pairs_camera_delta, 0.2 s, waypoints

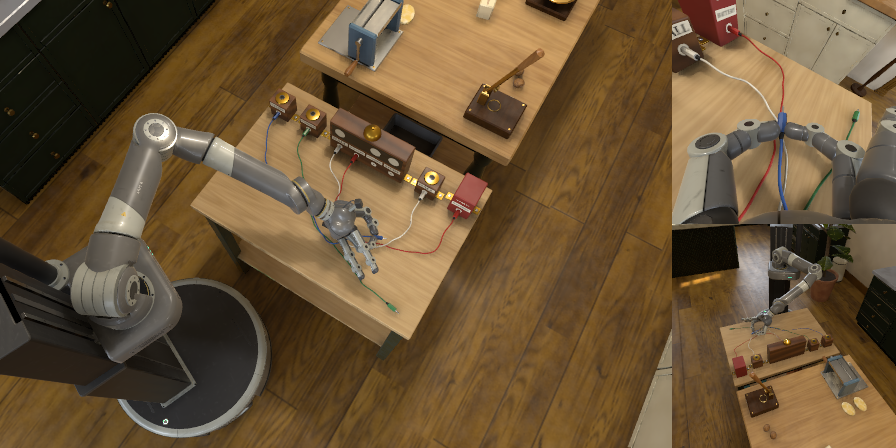R 118 39 1493, 80 42 43, -14 83 -55, 5, tips 0 -17 159, 30 126 156, 0 11 161, -30 126 156. Camera 1466, 0 -36 -93

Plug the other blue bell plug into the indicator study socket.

position x=+1 y=-11 z=+3 rotation rx=+0.0 ry=-1.3 rz=-3.3 grip=-5 thumb thumb_x=+0 thumb_y=+18 thumb_z=-12 index index_x=+0 index_y=+2 index_z=-2 middle middle_x=+0 middle_y=-28 middle_z=-21 ring ring_x=+0 ring_y=+0 ring_z=+0
